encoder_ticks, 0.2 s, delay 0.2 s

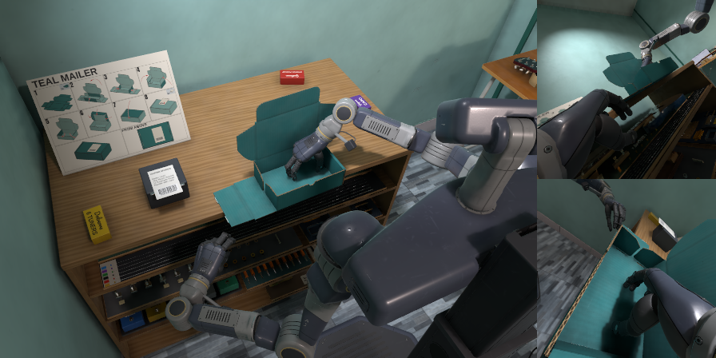R joints 13 66 -65 65 82 -73 -44, 530 45 847, 0 0 -100, 6 100 0, 69, tips 15 5 124, 24 87 125, 6 89 125, -9 41 65, -21 39 58. L joints 89 21 -42 64 106 -99 -99, 406 356 782, 57 -60 -56, -38 41 -83, 28, tips 15 -25 125, 24 -69 125, 6 -68 125, -10 -40 66, -21 -39 60. Torso joints 499. Base. Camera -250 533 1839, 60 -28 -75, -41 -91 1
2191,2794,1312,2791,2984,1219,1543,69,15,5,124,24,87,125,6,89,125,-9,41,65,-21,39,58,3064,2289,1574,2779,3248,921,920,28,15,-25,125,24,-69,125,6,-68,125,-10,-40,66,-21,-39,60,499,0,0,2048

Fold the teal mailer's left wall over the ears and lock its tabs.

2187,2789,1303,2780,2976,1219,1539,69,15,6,124,24,89,125,6,89,126,-10,41,65,-21,39,58,3000,2282,1570,2817,3252,996,948,28,15,-25,125,24,-69,126,6,-68,125,-10,-40,66,-21,-39,60,498,0,0,2048
